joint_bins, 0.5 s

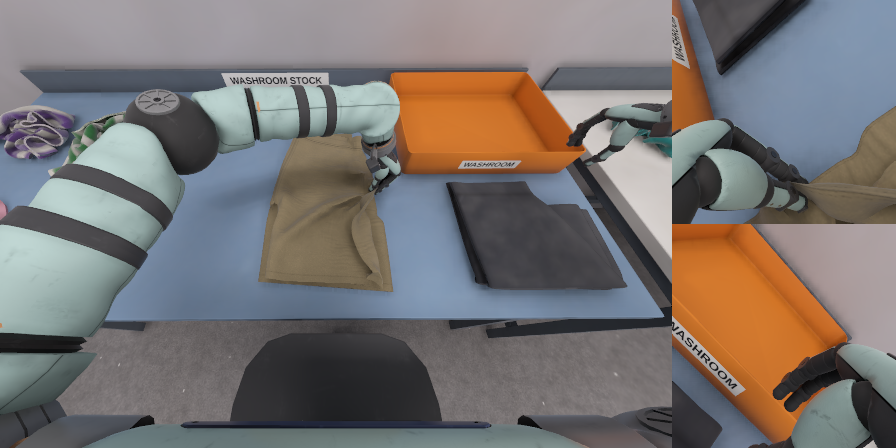R joints 21 107 -12 100 110 -55 32, 513 -480 963, 0 0 -100, 100 0 0, 40, tips 13 13 105, 18 66 106, 3 65 105. L joints 102 18 -84 68 117 -76 13, 516 -92 843, -8 36 -93, -20 91 37, 0, tips 13 -37 105, 20 -46 107, 2 -42 106. Torso joints 176. Base. Head 0 49. Camera 178 -2 1274, 48 0 -87, 0 -100 0

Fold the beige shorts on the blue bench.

128 128 128 128 128 128 128 125 128 128 128 128 128 128 128 128 128 117 147 133 153 110 157 120 0 128 128 128 128 128 128 128 128 128 128 128 128 128 128 128
